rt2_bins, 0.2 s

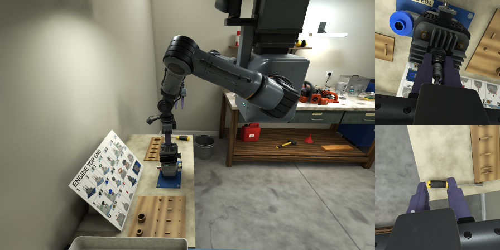R 400 -326 302, -1 26 -97, 100 0 -1, 30. L 441 1 238, 0 0 -100, -11 99 0, 18. Base. Camera 326 835 772, 1 -89 -46, -100 -2 0

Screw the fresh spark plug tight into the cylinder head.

0 128 128 128 128 128 128 174 128 128 128 127 127 44 227 128 128 128
